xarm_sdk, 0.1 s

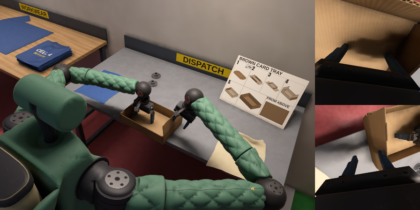R 650 -173 112, 1 29 -96, 4 96 29, 60. L 656 66 15, 0 0 -100, 5 100 0, 110. Base. Camera -215 -585 1054, 64 41 -65, 55 -83 2
right.set_servo_cartesian([649.7, -173.3, 111.8, 163.3, -0.1, 177.8])
right.set_gripper_position(467)
left.set_servo_cartesian([655.7, 66.2, 14.9, 180.0, 0.1, 177.4])
left.set_gripper_position(849)
base.move(0.0, 0.0, 0.0)

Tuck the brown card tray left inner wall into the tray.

right.set_servo_cartesian([649.6, -170.4, 111.3, 163.7, -0.2, 177.8])
right.set_gripper_position(468)
left.set_servo_cartesian([655.6, 66.4, 7.5, 180.0, 0.1, 177.3])
left.set_gripper_position(850)
